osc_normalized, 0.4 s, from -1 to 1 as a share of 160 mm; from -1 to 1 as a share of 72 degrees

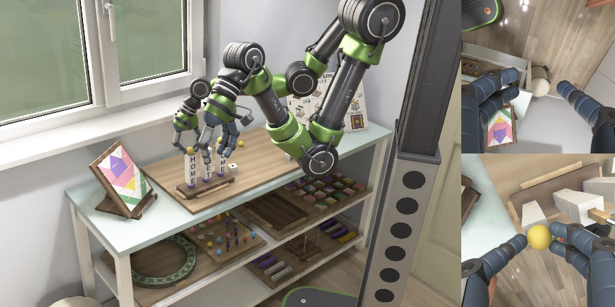R 628 -44 210, -9 -8 -99, -76 -64 13, 23, tips 0 -21 144, 12 20 146, -12 19 145. L 386 449 498, 6 4 -100, 39 92 6, 43, tips 0 30 146, 12 -30 146, -12 -29 146. Base. Camera 104 1421 1075, 21 -84 -49, -96 -26 3

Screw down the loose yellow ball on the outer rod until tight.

[-0.010, 0.001, 0.001, 0.003, 0.000, 0.709, 0.54, 0.000, -0.012, 0.000, 0.000, 0.026, 0.002, 0.000, 0.012, 0.001, 0.000, 0.000, 0.000, 0.000, 0.000, 0.000, 0.32, 0.000, 0.000, 0.000, 0.000, 0.000, 0.000, 0.000, 0.000, 0.000, 0.000, 0.000, 0.000]
